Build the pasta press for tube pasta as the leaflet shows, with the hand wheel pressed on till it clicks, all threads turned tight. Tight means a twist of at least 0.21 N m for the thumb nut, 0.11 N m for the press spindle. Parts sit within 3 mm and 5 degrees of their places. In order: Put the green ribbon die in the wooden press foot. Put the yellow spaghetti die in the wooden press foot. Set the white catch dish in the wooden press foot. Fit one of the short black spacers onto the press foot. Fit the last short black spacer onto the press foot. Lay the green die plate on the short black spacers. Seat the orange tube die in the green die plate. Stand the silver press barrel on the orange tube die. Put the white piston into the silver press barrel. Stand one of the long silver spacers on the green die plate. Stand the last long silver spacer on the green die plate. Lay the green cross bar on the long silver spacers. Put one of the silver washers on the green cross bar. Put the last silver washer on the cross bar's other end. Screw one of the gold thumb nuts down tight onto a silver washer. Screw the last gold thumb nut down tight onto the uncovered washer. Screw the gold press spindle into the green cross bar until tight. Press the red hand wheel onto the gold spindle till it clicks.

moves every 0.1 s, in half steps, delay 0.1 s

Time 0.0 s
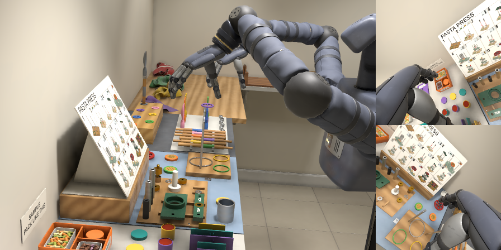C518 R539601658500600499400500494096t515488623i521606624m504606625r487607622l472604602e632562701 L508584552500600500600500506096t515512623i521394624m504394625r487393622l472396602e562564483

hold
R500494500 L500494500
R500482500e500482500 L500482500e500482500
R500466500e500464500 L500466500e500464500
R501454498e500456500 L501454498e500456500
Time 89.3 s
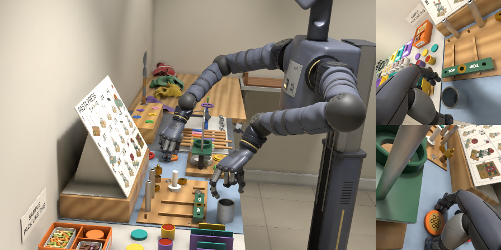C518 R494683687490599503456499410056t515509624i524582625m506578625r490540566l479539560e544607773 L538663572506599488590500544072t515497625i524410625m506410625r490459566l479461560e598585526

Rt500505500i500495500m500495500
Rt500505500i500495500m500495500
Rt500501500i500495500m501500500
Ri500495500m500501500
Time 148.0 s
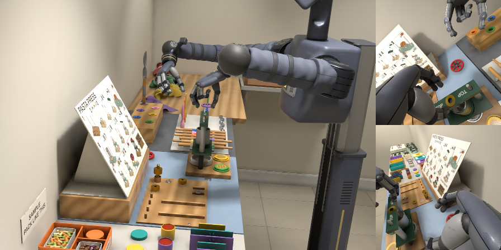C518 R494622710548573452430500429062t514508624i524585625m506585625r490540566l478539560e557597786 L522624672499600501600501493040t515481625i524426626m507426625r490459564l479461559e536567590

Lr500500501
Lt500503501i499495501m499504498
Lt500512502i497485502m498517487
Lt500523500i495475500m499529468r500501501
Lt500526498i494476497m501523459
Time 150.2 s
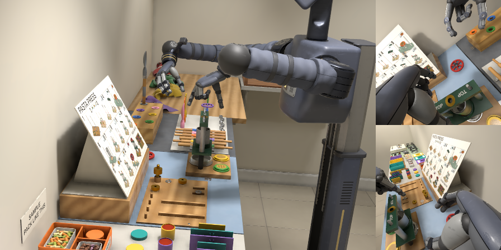C518 R494622710548573452430500429062t514508624i524585625m506585625r490540566l478539560e557597786 L522624672499600501600501494072t515512623i515395624m506457575r490460566l478461559e536567590

L456492466500462500500t500485499i500516496
L439508451498446499500t500489495i500513489
L435524440498438499500t500491490i501512485e498512496
L437534434500434500500t501489484i501511488e497518500
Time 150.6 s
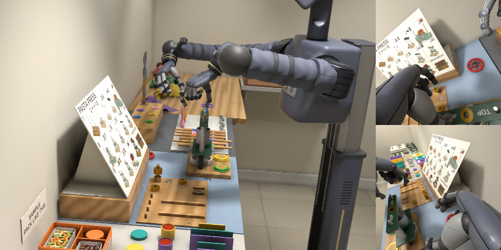C518 R494622710548573452430500429062t514508624i524585625m506585625r490540566l478539560e557597786 L511624663500600500597500526042t515494621i515417617m506457575r490460566l478461559e536567589

L444544435499432502500t501490487i501510494e496528499
L453552434499432502500t501489492i500502498e495536504
L460560437498434499500t500494499i500501500e496526505
L465568440500434500500t500497499i501506498m500500499r500500499l500500499e496520512
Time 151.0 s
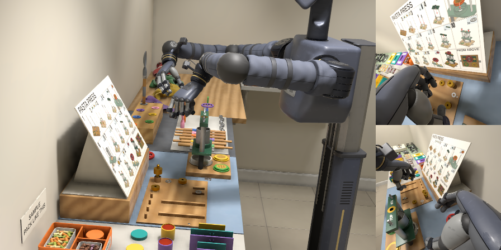C518 R494622710548573452430500429062t514508624i524585625m506585625r490540566l478539560e557597786 L499634648500600500571500571024t517480607i516427607m506457575r490460566l478461559e535573589

L473576447500434500500t500501500i501503500m500499500r499500500l501500500
L481580453500434500500t500498499i500502500m500499500
L489586459500432500500t500498500m500500501l500500501
L491588466500434500500t500495498i500506498m500501498r500500499l500500499
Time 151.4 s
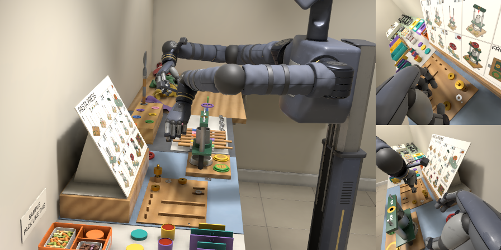C518 R494622710548573452430500429062t514508624i524585625m506585625r490540566l478539560e557597786 L494652637500600500527500596020t516478606i517430607m506456574r490460566l479461559e534582591

L495588476500438500500t500499500i500500501m500501500r501500500l501500500e501562531
L498584486500444500500i500498501l501500500
L499564494500464500500l500500501
L500542497500484500500
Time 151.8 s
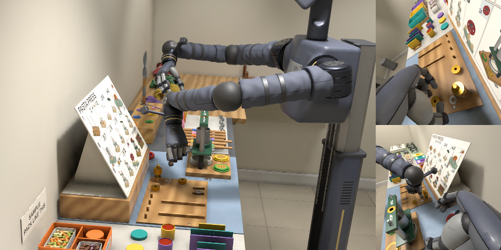C518 R493622710548573452430500429062t514508624i524585625m506585625r490540566l478539560e557597786 L493671632501600500482500598017t516476606i517431608m506457574r490460566l479461559e534597597

L500520497
hold
hold
hold
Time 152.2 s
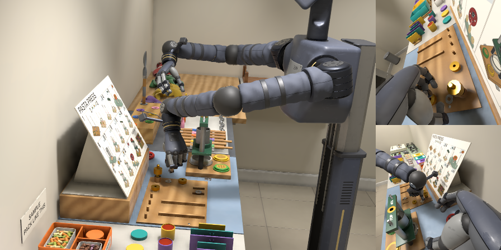C518 R494622710548573452430500429062t514508624i524585625m506585625r490540566l478539560e557597786 L493675632501600500478500598018t516476606i517430608m506457574r490460566l479461560e535601600

L500514500
L500530500499502502500
L500542500
L500544500
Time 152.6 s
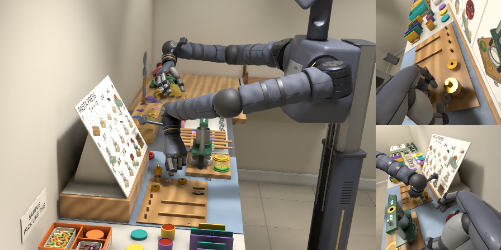C518 R494622710548573452430500429062t514508624i524585625m506585625r490540566l478539560e557597786 L493679632500600500479500598018t516476606i517430608m506457574r490460566l479461560e535603600

L500538500
L500526500
L500512500
hold
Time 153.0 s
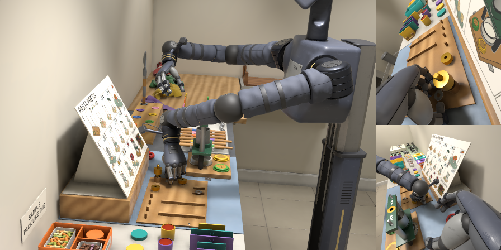C518 R494622710548573452430500429062t514508624i524585625m506585625r490540566l478539560e557597786 L493686632500600499479501598018t516476606i517430607m506457574r490460566l479461560e537607603

hold
hold
Lt501495500i500505500
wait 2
Li500504500
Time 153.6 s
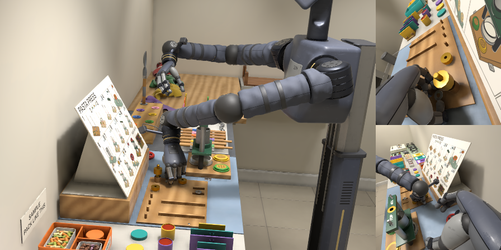C518 R494622710548573452430500429062t514508624i524585625m506585625r490540566l478539560e557597786 L493686632500600500479500598013t517473606i517433607m506457574r490460566l479461560e537608603

Lt500499500i500504500
Lt500498500i500504500
Lt500497500i500504500
Lt500497500i500504500
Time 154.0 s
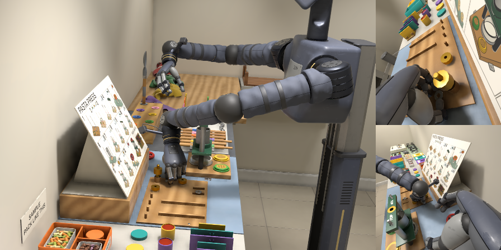C518 R494622710548573452430500429062t514508624i524585625m506585625r490540566l478539560e557597786 L493686632500600500479500598008t517470606i518437607m506457574r490460566l479461560e537608603

Lt500501500i500500501
Lt500498499i500502499m500499499r500500499l500500499
Lt501497498i501503498m500500497r500500497l501500497
Lt501496498i501504498m500500497
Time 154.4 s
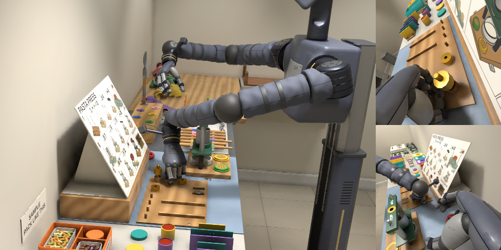C518 R494622710548573452430500429062t514508624i524585625m506585625r490540566l478539560e557597786 L493686632500600500479500598007t517470606i518438608m506457574r490460566l479461560e537608603

L500494500m500500497r500500497l501500497
L500480500t500497499m500500497r500500497e494484498
L498466499m500500497l500500498
L500456500m500500497r499500497l500500498
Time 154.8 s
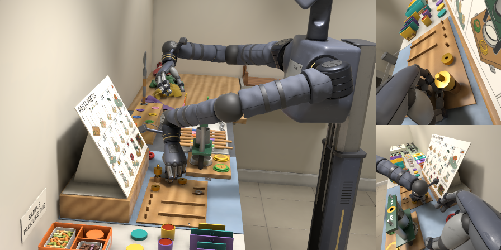C518 R493622710548573452430500429062t514508624i524585625m506585625r490540566l478539560e557597786 L493684632500600500479500598007t518469606i518438608m506457570r491460562l479461556e536606603

L503448502500506500500
L504440508500518500500m500500497r500499498l500499498
L507436513500528500500
L513436520500534500500e492454484
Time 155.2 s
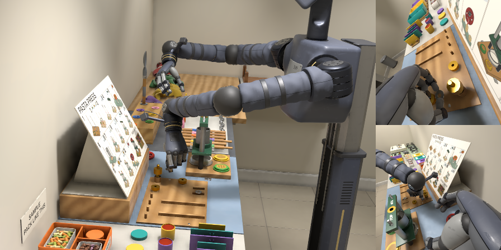C518 R494622710548573452430500429062t514508624i524585625m506585625r490540566l478539560e557597786 L493673633500600500485500599007t518469607i518438607m506457566r490460559l479460554e535600599

L516438525500536500500m500499499r499499499l500499499e494450485
L518440532498536499500
L520442536498536499500
L521446539500536500500
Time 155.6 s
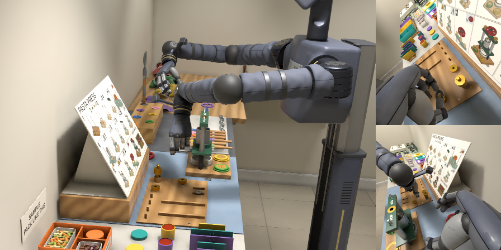C518 R494622710548573452430500429062t514508624i524585625m506585625r490540566l478539560e557597786 L496659638499600499512501599007t518469607i518438607m506456564r490459558l478459552e534590595

L524450541501536498500
Re500498500 L524450544501536498500e498446516
L525454547500534500500e499438522
L526456548500534500500e500452523
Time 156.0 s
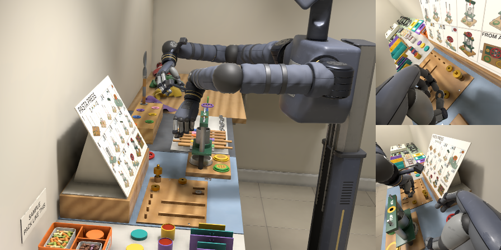C518 R494622710549573452430500429062t514508624i524585625m506585625r490540566l478539560e557597786 L501648647500600500539500592007t518469607i518438607m506456564r490459558l478459552e533580597

L528458549500536500500e501468518
L529460550500536500500e502468517
L529462550501536498500
L531464552501536498500
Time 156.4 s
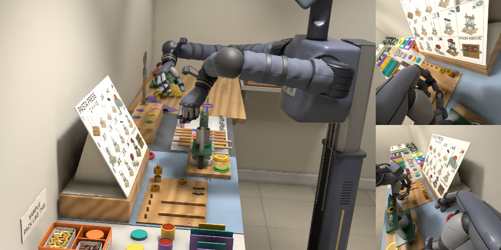C518 R494622710548573452430500429062t514508624i524585625m506585625r490540566l478539560e557597786 L507638658499600500563501578007t518469607i518438607m506456564r490459558l478459552e533571601

L530466553500536500500e501488521
L530468553500534500500e500496523
L531470554500534500500e502488524
L530474556500536500500
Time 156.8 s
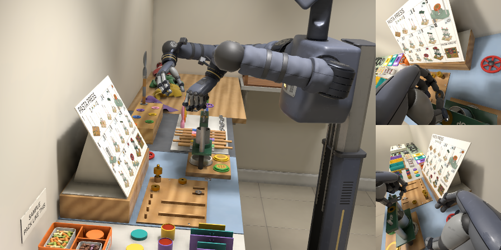C518 R494622710548573452430500429062t514508624i524585625m506585625r490540566l478539560e557597786 L514631670500600500581500558007t518469607i518438607m506456564r490459558l478459552e534568606

L532482557500534500500
L533492556500528500500
L526504545500520500500
L514518528503510500500
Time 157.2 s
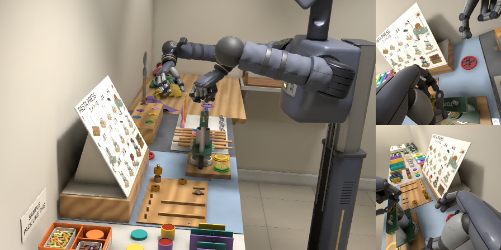C518 R494622710548573452430500429062t514508624i524585625m506585625r490540566l478539560e557597786 L521627683500600499593501536007t518469607i518438607m506456564r490459558l478459552e534565613

L506522512e497524510
Le498518503
L501502498t499496498i500504499r500499499
hold
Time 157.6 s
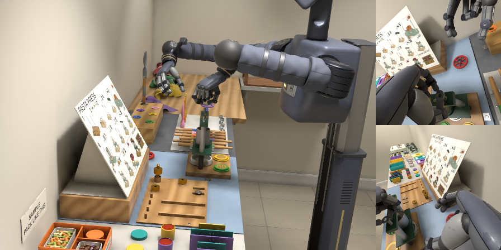C518 R493622710548573452430500429062t514508624i524585625m506585625r490540566l478539560e557597786 L523630687500600500595500532007t518469607i518438607m506456564r490459558l478459552e534569616

hold
L500500497
L498504496498500499500t500498498i501503498m500500501r500500501
L498510496i501503499m500500502r500500502l501501501e497516498
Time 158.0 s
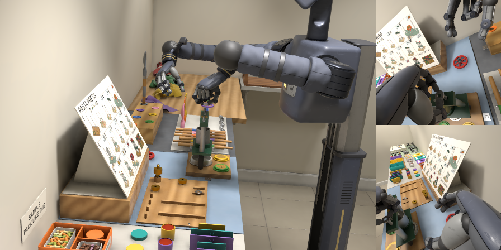C518 R494622710548573452430500429062t514508624i524585625m506585625r490540566l478539560e557597786 L523630686500600501595500532007t517469607i518438608m506456564r490458557l478459552e534569616

L500516497m500500502l501501502e497524500
L500518500t500499499m500500502r500500502e497526500
L500518500e497528500
L500516500e499520502
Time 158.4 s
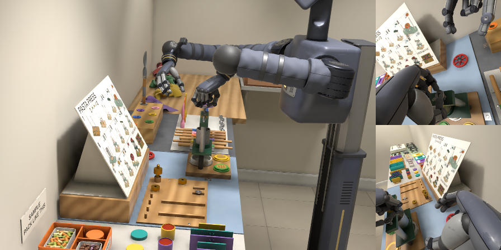C518 R494622710548573452430500429062t514508624i524585625m506585625r490540566l478539560e557597786 L523633686500600500595500532007t517468606i518438609m506456567r490458559l479460554e533573616

L501516498e498516499
L500514500e498516499
L500512500e498518496
Le500512500
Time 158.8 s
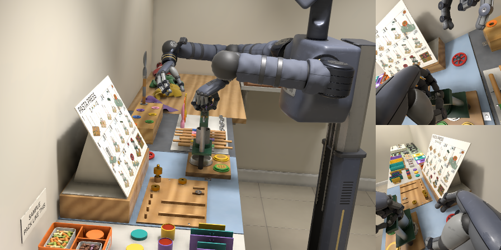C518 R493622710548573452430500429062t514508624i524585625m506585625r490540566l478539560e557596786 L523636686500600500595500532007t517469606i518438609m506456567r490458560l479460554e533577615

hold
hold
L500500500
Li500502499m500500501
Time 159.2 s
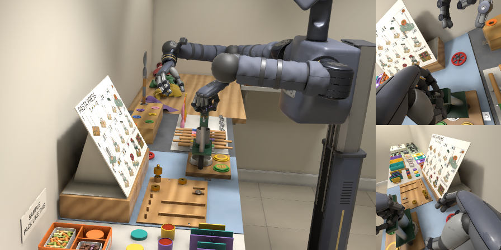C518 R494622710548573452430500429062t514508624i524585625m506585625r490540566l478539560e557597786 L523637686500600500595500532007t517469606i518438608m506456567r490458560l479460554e533579615

Lt500499500i500501500m500500501
L500498500t500501500i500499500m500500499
Lt500503500i500498500m500500499
L500494500t500504500i500496500
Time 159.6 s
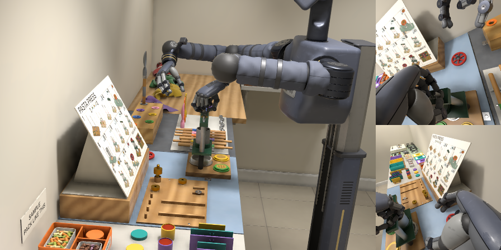C518 R494622710548573452430500429062t514508624i524585625m506585625r490540566l478539560e557597786 L523637686500600500595500532007t517469606i518438608m506456568r490458560l479460554e533579615

L501480498t499506500i499492499m500501503r500500502l500500502
L500466497i499494499m500501505l500500503
L500456490t500503500m500500505r500500502
L500452477m500500504r500500502l500500502
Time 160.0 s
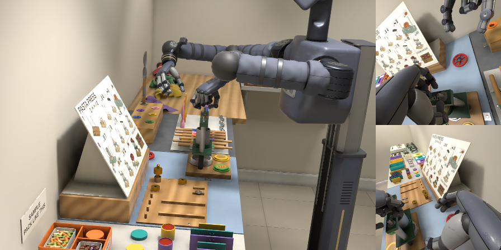C518 R494622710548573452430500429062t514508624i524585625m506585625r490540566l478539560e557597786 L523633686500600500595500532017t517475606i517431608m506457570r490458562l479460556e533577615

L497466448500504500500r500500502l500500502e500472444
L495488418500510500500r500500502e504460412
L493508401500512500500e510468392
L493520397500514500500r500501501l501501501
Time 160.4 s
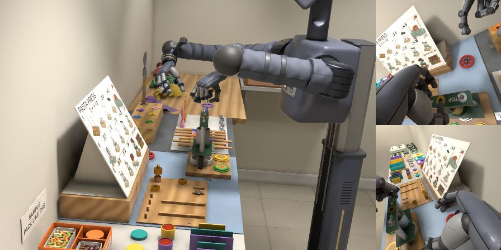C518 R493622710548573452430500429062t514508624i524585625m506585625r490540566l478539560e557597786 L522626675500600500596500528018t517476606i517430607m506457574r490458564l478460558e533570603

L494528400500514500500
L493534401498512499500r500501501
L494538402498512499500
L496540404500514500500
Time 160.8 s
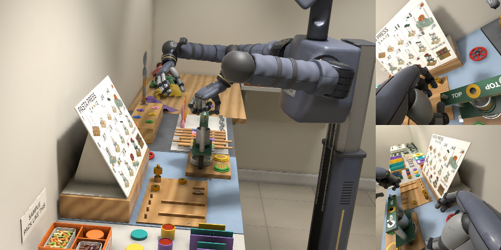C518 R493622710548573452430500429062t514508624i524585625m506585625r490540566l478539560e557597786 L521632653500600500598500519018t517476606i517430607m506457574r490459565l479461559e539571578

L495546405500514500500
L493550407500512500500
L494556412500512500500
L495562418500512500500
